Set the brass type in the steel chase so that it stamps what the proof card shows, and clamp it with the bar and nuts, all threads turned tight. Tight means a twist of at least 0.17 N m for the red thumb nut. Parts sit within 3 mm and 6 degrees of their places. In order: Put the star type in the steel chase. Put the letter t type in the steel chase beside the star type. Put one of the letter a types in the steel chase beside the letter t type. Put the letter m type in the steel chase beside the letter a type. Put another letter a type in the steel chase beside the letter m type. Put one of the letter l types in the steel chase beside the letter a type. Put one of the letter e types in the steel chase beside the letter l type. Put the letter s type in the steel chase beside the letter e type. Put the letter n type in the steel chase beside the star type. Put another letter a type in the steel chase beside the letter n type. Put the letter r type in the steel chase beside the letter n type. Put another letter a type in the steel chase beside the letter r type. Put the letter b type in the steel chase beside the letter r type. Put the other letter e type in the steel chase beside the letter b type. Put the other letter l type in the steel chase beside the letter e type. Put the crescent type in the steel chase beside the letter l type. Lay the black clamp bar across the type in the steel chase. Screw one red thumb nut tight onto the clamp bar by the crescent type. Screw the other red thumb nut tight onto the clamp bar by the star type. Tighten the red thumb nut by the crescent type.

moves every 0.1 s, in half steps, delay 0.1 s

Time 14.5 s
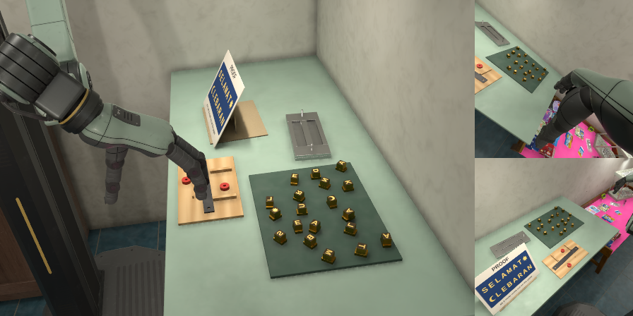C535 R463610396500600500598500519115t519487648i527625649m505626650r484626645e412594457

hold
E510492
E535474
E566450
E588433
E592430
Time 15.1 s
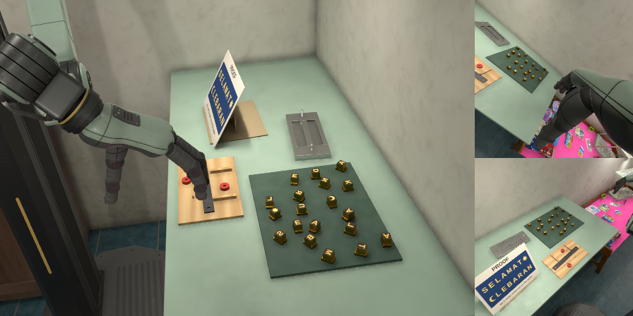C535 R463610396500600500598500519115t519487648i527625649m505626650r484626645e412594457

E574444
hold
hold
hold
hold
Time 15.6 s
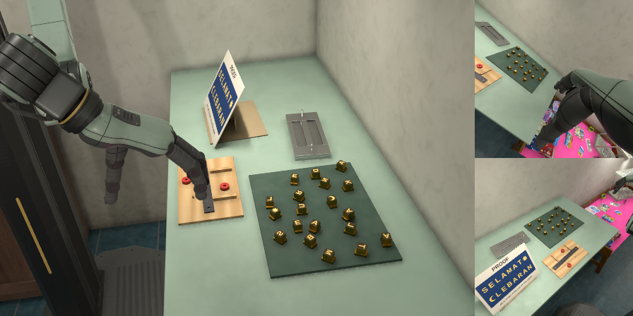C535 R463610396500600500598500519115t519487648i527625649m505626650r484626645e412594457

hold
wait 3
Ri498500500m500485500r500494501
Ri495500500m500453488r500468498
Ri493500499m502434460r501430472
Rm503447443r503432442
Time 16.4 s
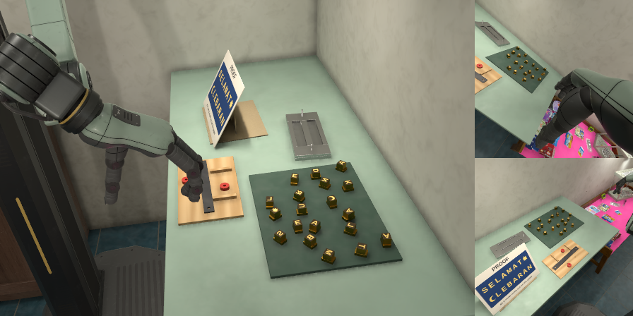C535 R463610396500600500598500519102t519487648i524625649m505592644r483604645e412594457

Rm503475455r506463442
Rr503493466
Rm500499494r499498490
Rr500499495
B502500498
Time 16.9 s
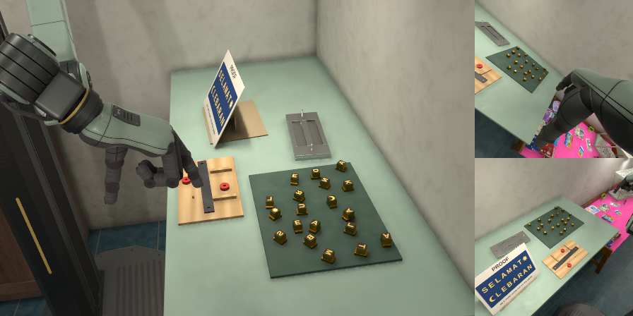C535 R463610396500600500598500519083t519487647i520625648m508552590r487548584e412594457

B511500490
Rr500500499 B524499476
R504502500 B536499464
B543498459
B543498458
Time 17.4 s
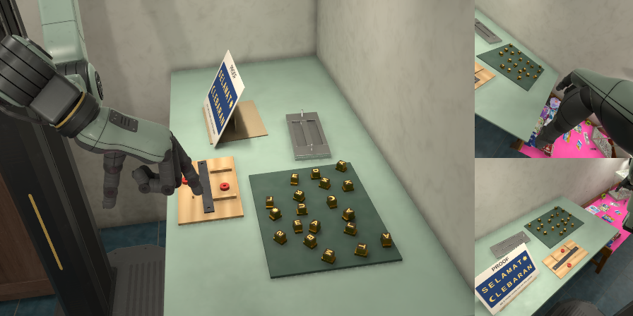C535 R464610391500600500599500511083t519487647i520625648m508552590r487548580e418594456

B536499465
B524499478
B509500490
R495496502
hold
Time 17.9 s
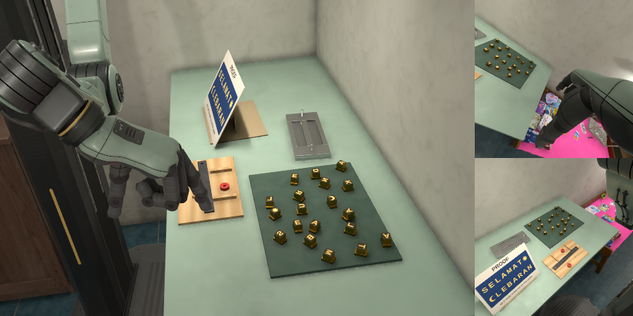C535 R466611384500600500600500502083t519487647i520625648m508552590r487548580e427594454

hold
R504502499
hold
hold
hold
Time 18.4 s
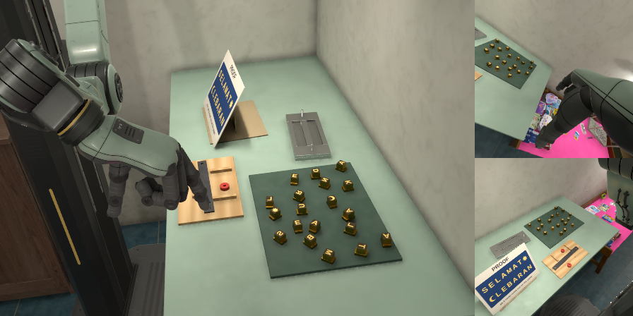C535 R466611385500600500600500502083t519487647i520625648m508552590r487548580e427594454

E498501
E481512
E453531
E425550
E411560
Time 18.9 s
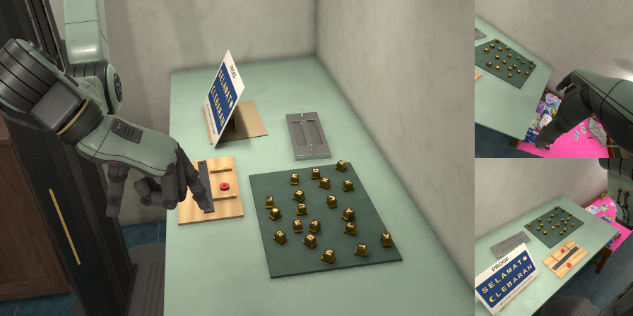C535 R466610385500600500600500502083t519487647i520625648m508552590r487548580e427594454

E419554
E447535
hold
hold
hold
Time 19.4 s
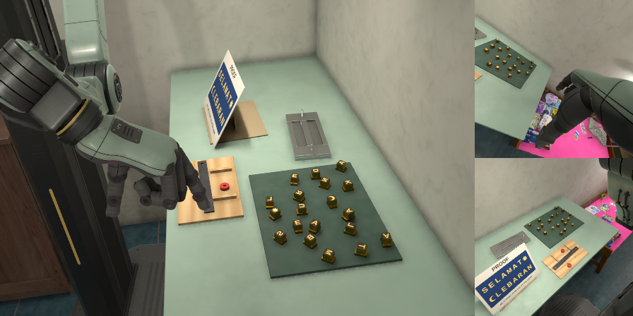C535 R466610385500600500600500502083t519487647i520625648m508552590r487548580e427594454

hold
hold
hold
R505508512502506502500t500502501i499492502
R511518525502512504500t500505501i500488502
R516526541505520508500t500508501i500487501
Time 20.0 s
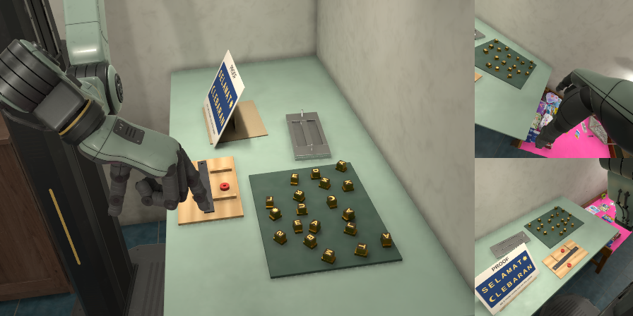C535 R466612386499600501600501499080t520488648i519621649m508552590r487548580e427595455

R520534552507526509500t500510501i500489500
R522538558509530509500t500510501i500490500
R524540560509530509500t500507500i500490500
R524542560509530509500t500505499i500489500
R522542558511530507500t500503498i500489500
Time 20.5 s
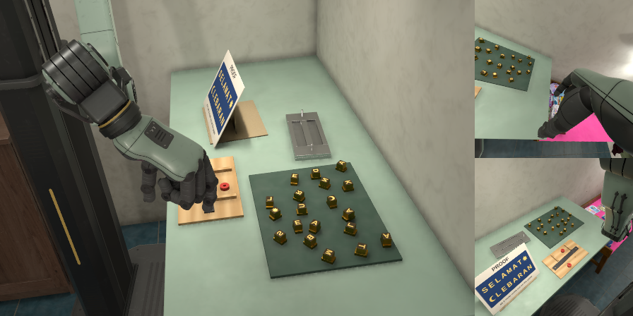C535 R472622402492599509596511473056t520502650i520602650m508552590r487548580e429604470

R522542558511530507500t500506499i500489500
R522542558511530507500t500508500i500489500
R522542560513530505500t499510500i500489500
R522542560513532505500t500511500i501490500
R522542560513532505500t500511500i500495500
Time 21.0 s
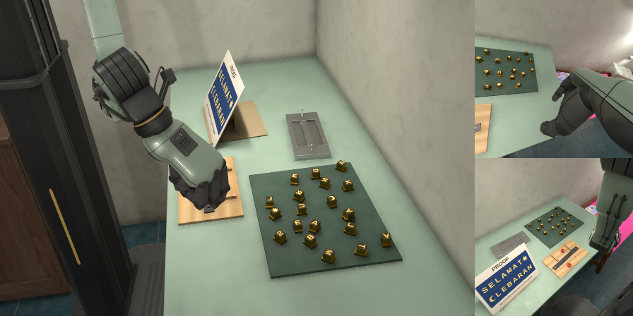C535 R477633419490597523583521448037t519512649i520585650m508552590r487548580e430612487

R522542558512530503500t500511500i500496500
R520542558512530503500t500511500
R520540558512530503500t500511500
R520542560514530501500t501502499i501495499
R520542560514530499500t501511497i502486496m500500497r500500497
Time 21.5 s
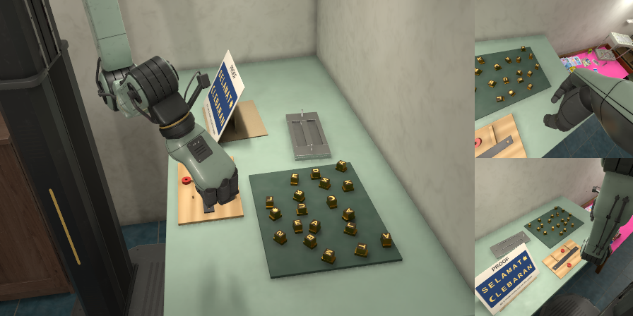C535 R483645436496593537563531429018t519529649i520579650m508552590r487548580e427616502

R518542560514530499500t500501500i500501500m500501500r500500499
R518542558512532499500t499502501i499505501m500500501r500500501
R518542558512532499500t499498501i499505501r500500502
R518542560514530497500t500510498i501490498m500500498r500500498
R518544560514530497500t500501500i500502500m500500499r500500499
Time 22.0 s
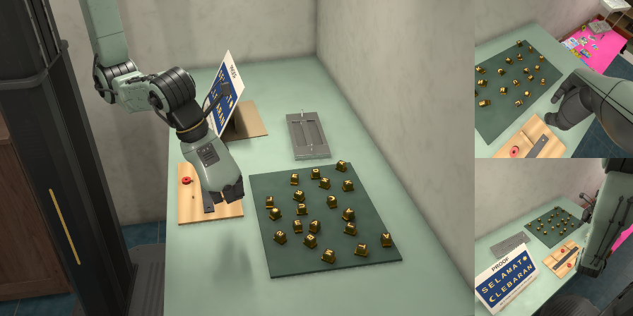C535 R489656453509587548540540418013t519532648i521577649m508552590r487548580e421617516

R518542558512530497500m500500501r500500501
R515534551510526495500m500500501r500500502
R513528543508522495500r500500501
R509522531506516495500
R504516522506510497500
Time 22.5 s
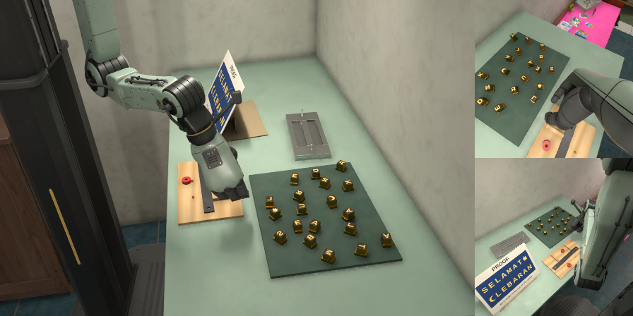C535 R494666467524582552521548415014t519533649i521579650m508553589r487548580e412617526

R503508512504506498500
hold
hold
hold
B501500498
B502500490
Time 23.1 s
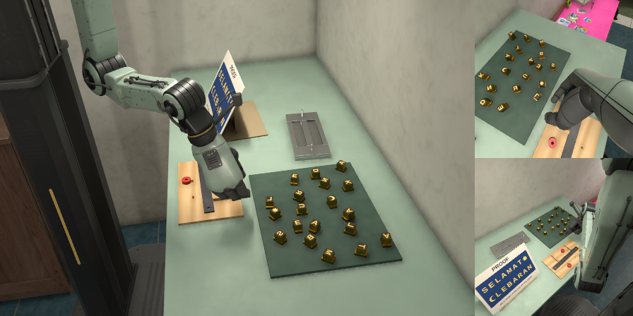C535 R494667469528581552518549415014t519533649i521579650m508553589r487548580e410616528

B503500479
R500500498 B505500469
B507500459
B508500451
B508500445
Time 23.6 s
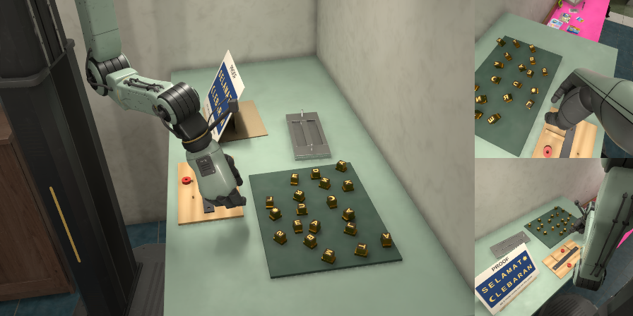C535 R492667461532581550510549413014t519533649i521579650m508553589r487548580e414616527

R500500498 B509499441
B510499438
B510499439
B510499441
B510499444
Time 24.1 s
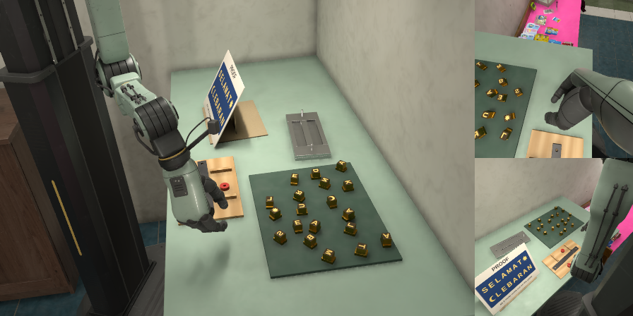C535 R481667441543581541491549413014t519533649i521579650m508553589r487548580e420616523

B509500449
B507500456
B505500464
B504500473
R501500502 B503500484
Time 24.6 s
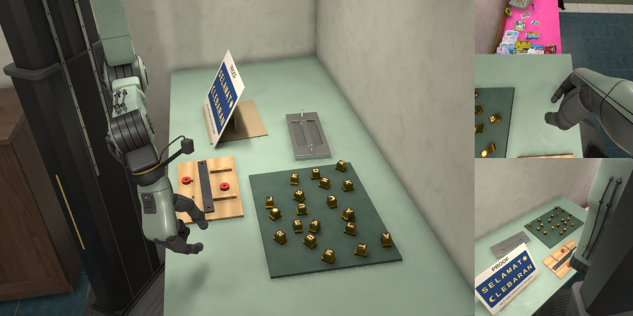C535 R470667426549581533475549417014t519533649i521579650m508553589r487548580e425616518

R502500503
hold
hold
hold
hold
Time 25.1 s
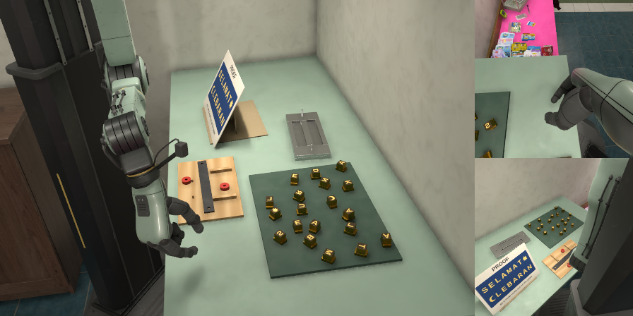C535 R468667425550581531473549417014t519533649i521579650m508553589r487548580e426616518

hold
E512500
E538500
E570500
E594500
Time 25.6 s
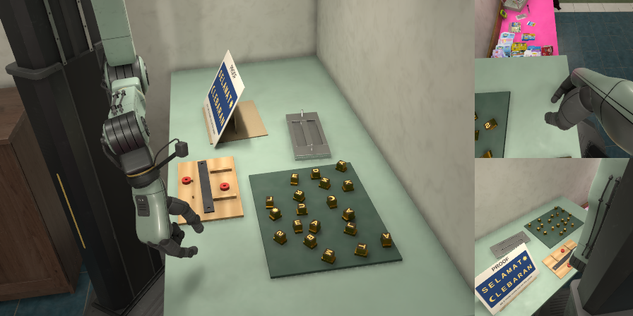C535 R469667425550581531473549417014t519533649i521579650m508553589r487548580e426616518

E599500
E583500
E551500
hold
hold
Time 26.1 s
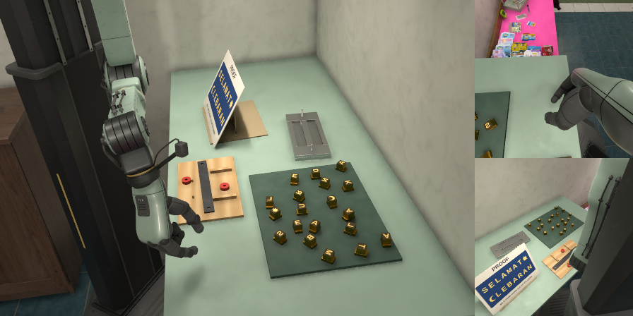C535 R469667425550581531473549417014t519533649i521579650m508553589r487548580e426616518

hold
hold
hold
hold
R506498503498492502500
R513496507498482504500
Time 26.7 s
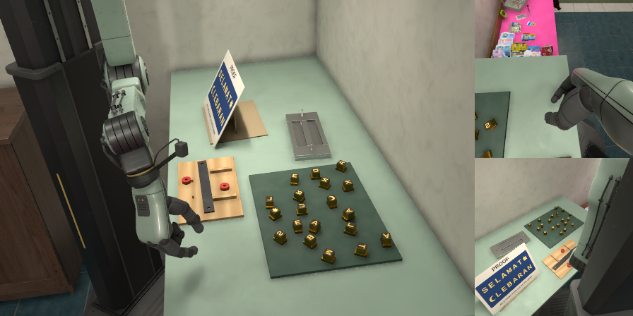C535 R469667425550581532473549417014t519533649i521579650m508553589r487548580e426616518

R521498510497470506500
R529498513493460507500
R536498518491450507500
R542498522489442509500
R547498525487436507500
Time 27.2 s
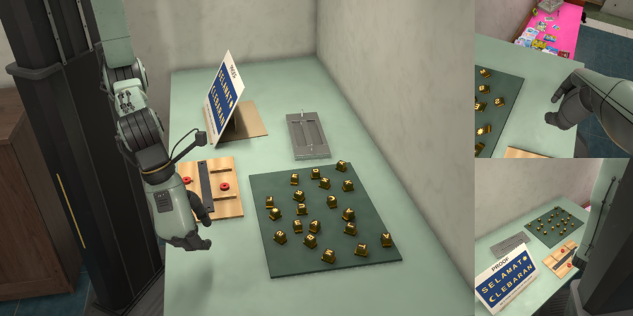C535 R475667430530586541503542409014t519533649i521579650m508553589r487548580e425617515

R547498527486436505500
R545498528486436503500
R545498528484436502500
R545498530484436500500
R545498530486436497500
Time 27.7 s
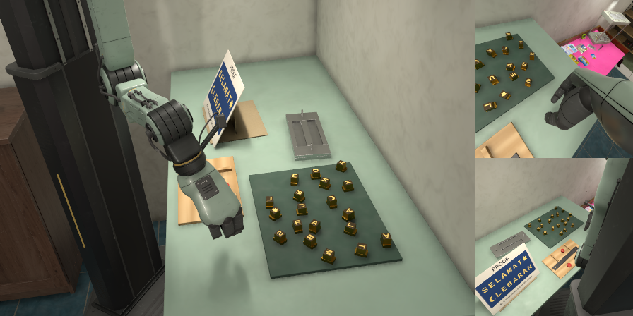C535 R487667437500593537555531422014t519533649i521579650m508553589r487548580e425617512

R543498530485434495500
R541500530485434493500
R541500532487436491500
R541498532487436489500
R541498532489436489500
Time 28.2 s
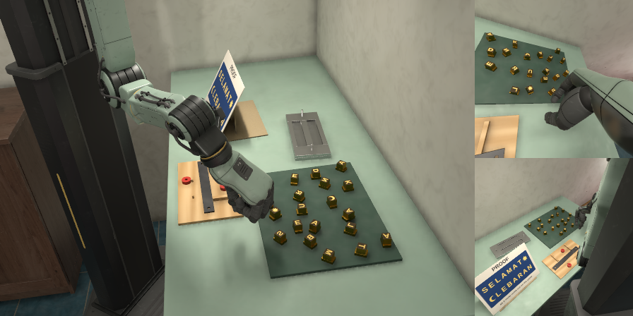C535 R498667445486597518593519467014t519533649i521579650m508553589r487548580e425617510

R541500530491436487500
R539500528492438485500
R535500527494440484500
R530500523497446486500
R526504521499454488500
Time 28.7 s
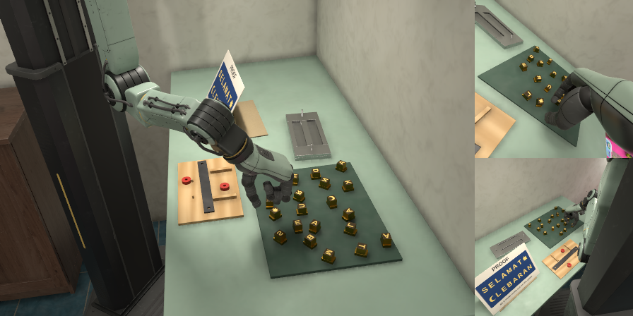C535 R509667453493600502597506525014t519533649i521579650m508553589r487548580e429617505

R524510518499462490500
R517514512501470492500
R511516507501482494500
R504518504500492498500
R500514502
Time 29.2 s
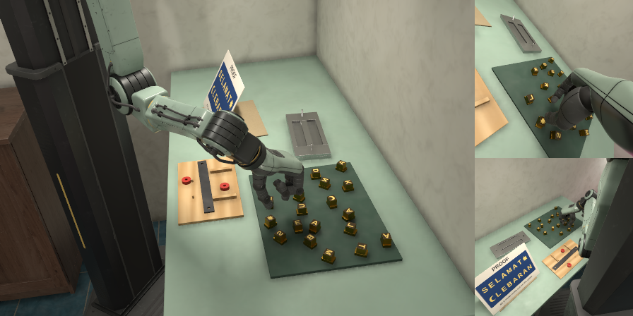C535 R514671456500600500586500551014t519533649i521579650m508553589r487548580e433617500

hold
hold
hold
R498488500500506502500
R494478499500514504500
R490480497503526508500
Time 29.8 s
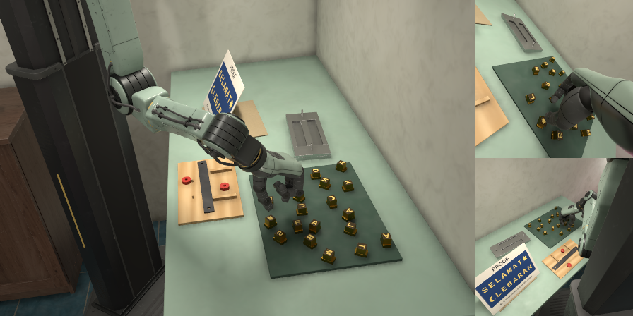C535 R513671457499600500587501550014t519533649i521579650m508553589r487548580e433617501

R485486495503536514500
R481492494506548518500
R477496494508558519500
R473498493510562519500
R473500491512562519500
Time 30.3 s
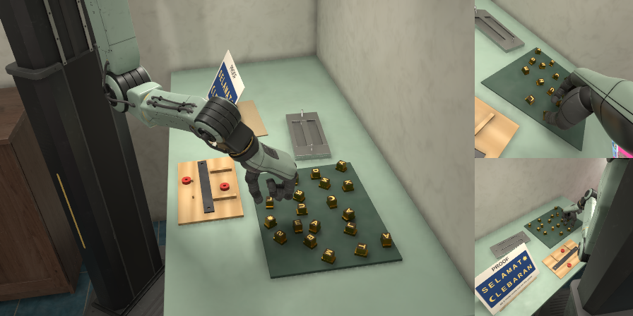C535 R508667455487599507598512513014t519533649i521579650m508553589r487548580e429617505

R471502491516562517500
R471502491518562516500
R471502491518562514500
R469502489519564510500
R469502491521562508500
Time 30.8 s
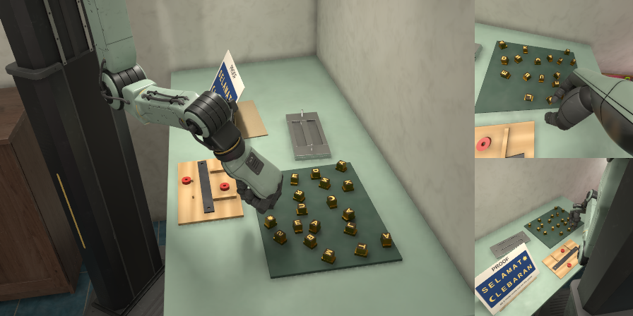C535 R500667454483593532586530459014t519533649i521579650m508553589r487548580e426617508

R469500491521558506500
R473502493519552504500
R475502494516544502500
R479502496512536501500
R483502496510530499500
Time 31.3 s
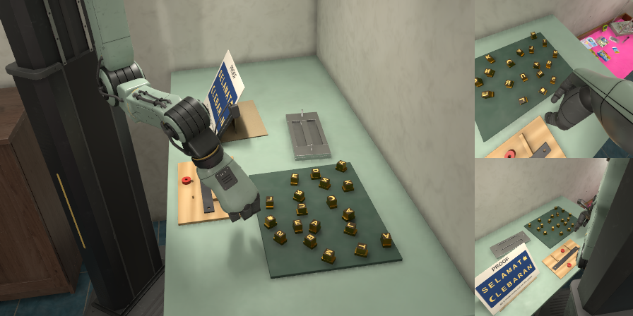C535 R493667452503584554553544428014t519533649i521579650m508553589r487548580e424617512

R488500497508522499500
R490500499506514499500
R496500500502508500500
hold
R500500500
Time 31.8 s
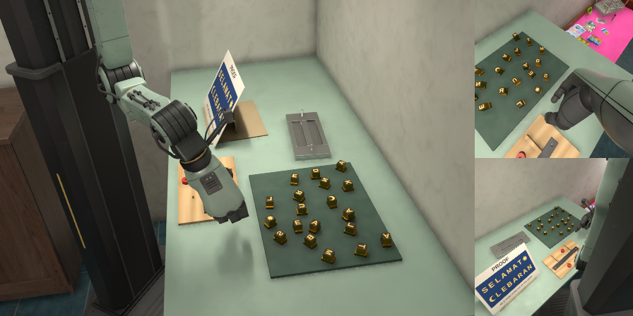C535 R490667452514580558539549422014t519533649i521579650m508553589r487548580e423617515

hold
hold
hold
R504498500496492502500
R510496499494482503500
R516496500490470501500
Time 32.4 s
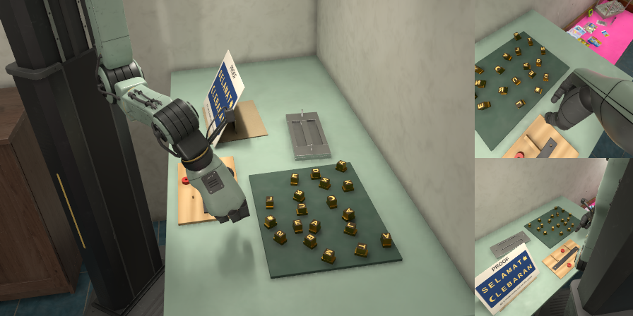C535 R491667452511582556542548423014t519533649i521579650m508553589r487548580e423617514

R520498500486460499500
R524498500482452500500
R526498501480444498500
R528498501479440494500
R528498501479438492500
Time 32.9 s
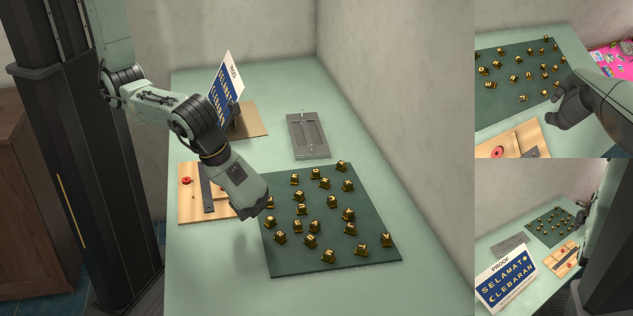C535 R496667451489590542573536442014t519533649i521579650m508553589r487548580e425617509

R528498501479438490500
R526498501480438486500
R524498504482438484500
R522500502484438483500
R522500500486440481500
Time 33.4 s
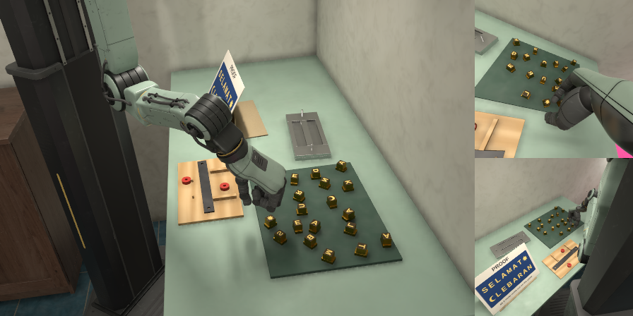C535 R503667451483597515598519490014t519533649i521579650m508553589r487548580e428617506

R520500500490442481500
R516502500494448481500
R514504499496454482500
R512510499497462486500
R510516497497472490500
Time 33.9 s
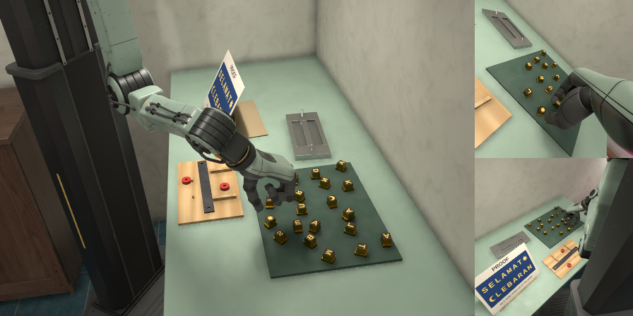C535 R509668450496600501592503539014t519533649i521579650m508553589r487548580e432617501

R506520499499484494500
R502520500500492498500
R500512500
hold
hold
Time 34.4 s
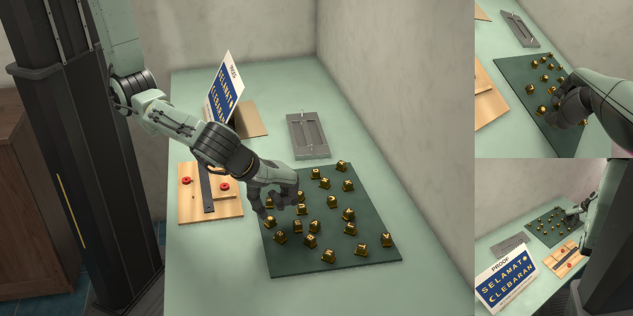C535 R510672450500600500587500549014t519533649i521579650m508553589r487548580e434617498

R497510506
R495518511
R495524511
R497526506500502498500
R498524502
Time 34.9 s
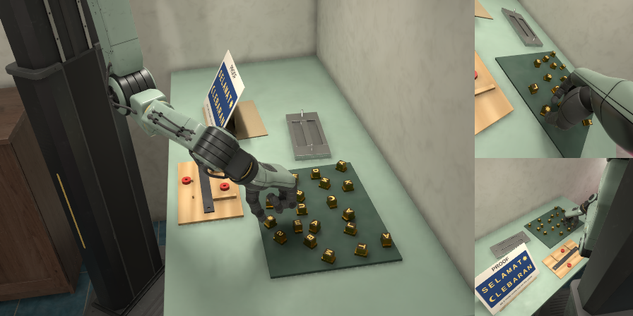C535 R509676452500600500587500549014t519533649i521579650m508553589r487548580e433617500

R500518500t500502500
R500512500t500505500i500497500
R500506500t500509500i500494500
Rt500504500i501491501
Rt500499500i500496501
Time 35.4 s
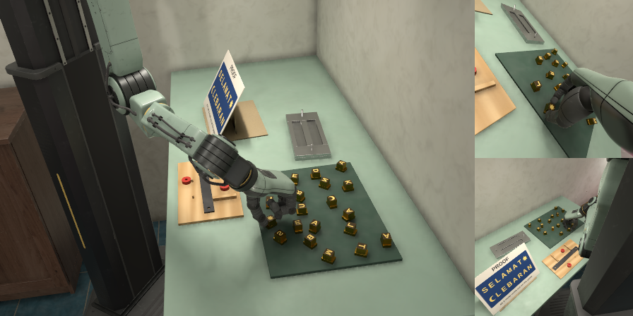C535 R509680452501600500588499548006t519539649i521576650m508553589r487548580e432617500

Rt501502499i500500499m500500499r500500499
Rt501507497i500497497m500500496r500500496
Rt501509497i501495497
Ri501494498m500500496r500500496
R500498500t500506499i501492498m500500496r500500497
